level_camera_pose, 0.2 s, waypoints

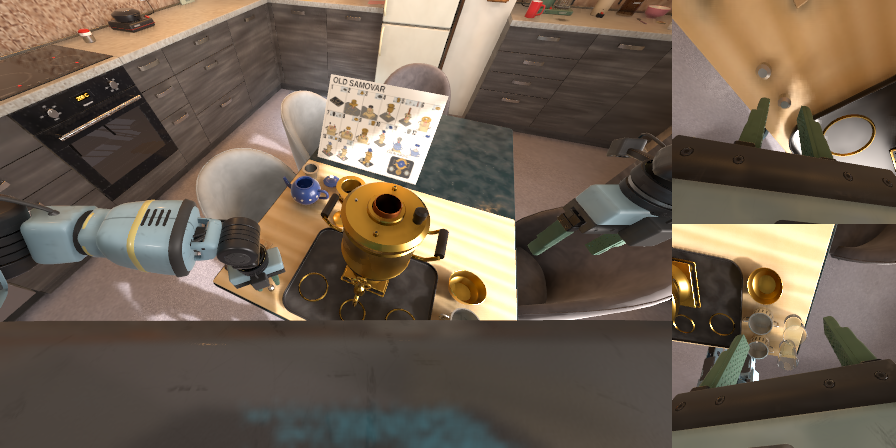R 383 323 185, 1 100 0, 100 -1 0, 88. L -177 563 213, 0 100 0, 93 0 36, 34. Base. Head 0 54. Camera 1376, 0 81 58, 100 0 0
R596581296501600500600499500088 L456641303500600500593500536034 B500500500 E500500

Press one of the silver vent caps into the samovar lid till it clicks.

L456643303500600500593500536034
